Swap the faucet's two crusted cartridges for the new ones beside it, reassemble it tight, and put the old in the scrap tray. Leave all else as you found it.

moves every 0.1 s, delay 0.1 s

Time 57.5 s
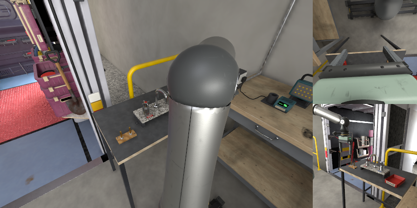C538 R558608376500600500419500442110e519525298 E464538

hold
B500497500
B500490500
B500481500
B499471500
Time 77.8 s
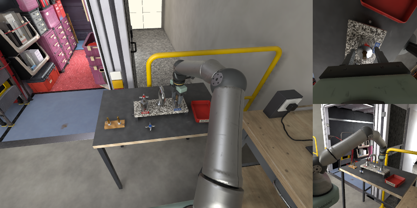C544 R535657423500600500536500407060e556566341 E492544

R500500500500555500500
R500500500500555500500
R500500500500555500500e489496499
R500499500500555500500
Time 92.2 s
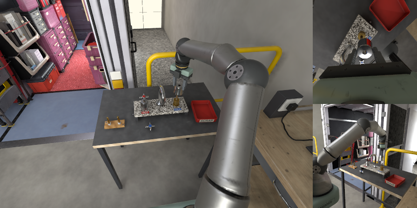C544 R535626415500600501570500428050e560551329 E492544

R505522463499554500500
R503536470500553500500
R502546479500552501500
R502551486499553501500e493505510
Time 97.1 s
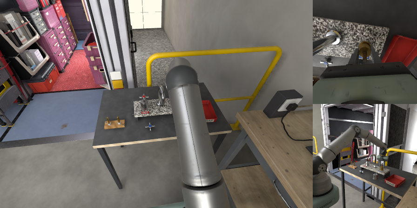C544 R535659423500600500590500544035e522563341 E492544

R499499500500443500500
R499499500500443500500
R499499500500443500500
R499498500500443500500
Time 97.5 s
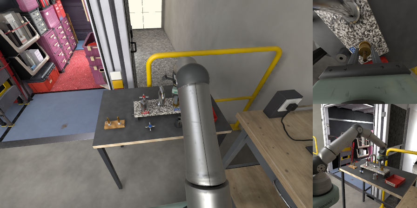C544 R535659423500600500523500597035e529562341 E492544

R499498499500443500500
R499498499500443500500
R499498499499443500500
R499498499499443500500e519502500
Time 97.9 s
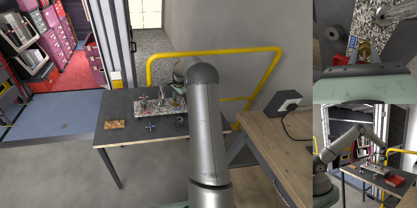C544 R535659423500600501439500580035e536561341 E492544

R499498499499443500500
R499498499499443500500
R499498499499443500500
R499498499500443500500
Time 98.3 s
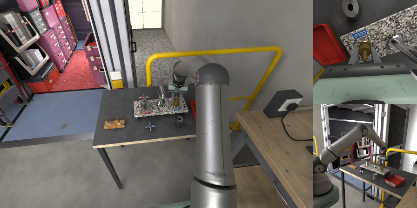C544 R535659423500600500401500515035e544562341 E492544

R499498499500443500500
R499498499500443500500
R500498499500443500500
R500498499500443499500
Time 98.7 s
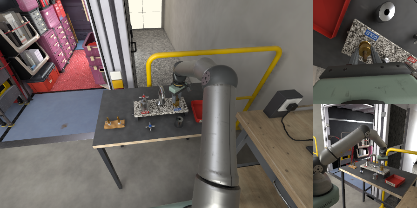C544 R535659423500600500433500426035e550564341 E492544

R500498499500444499500
R499498499500443500500e516507501
R499498499500443500500
R500498500500443500500
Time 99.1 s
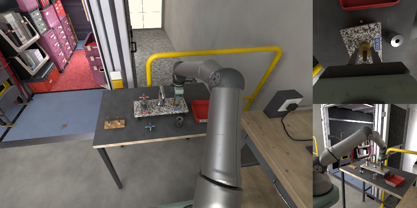C544 R535659423500600500515500401035e557566341 E492544

R499498500499443500500
R499498500499443500500
R499498500500443500500
R499497500500443500500e513510501
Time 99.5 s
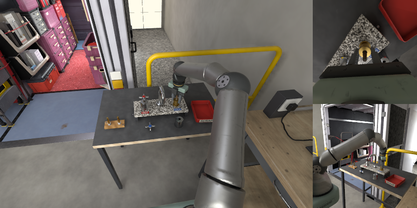C544 R535659423500600500580500439035e562570342 E492544

R499497500500444500500
R499497500500454500500
R499497500500477500500
R499497500500494500500
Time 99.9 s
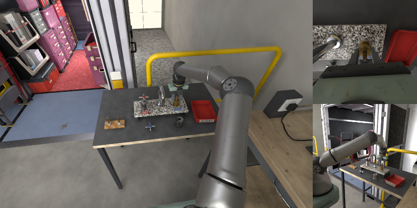C544 R535659423500600500596500526035e567574342 E492544

hold
hold
R499497500500501500510
R499497500500501500509
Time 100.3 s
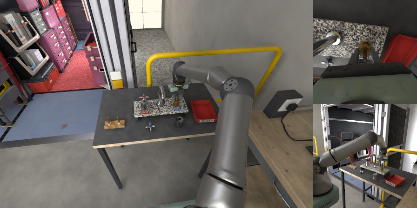C544 R535659423500600500595500532035e567575342 E492544

hold
R500501499500500500500
R500503500500511500500
R500503500500533500500
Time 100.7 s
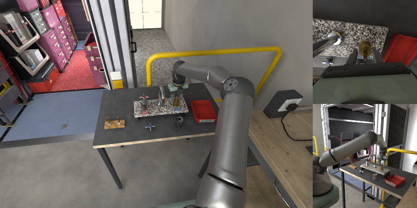C544 R535658423500600500596500529044e567574342 E492544

R500503500500550500500
R500501499500555500500e492493499
R500500500500556500500
R500500500500556500500
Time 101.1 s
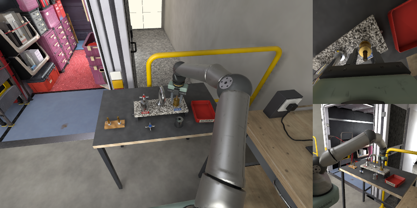C544 R534659423500600500590500456044e564571342 E492544

R500499500500555500500
R500500500500555500500
R501500500500556500500
R500500500500556500500
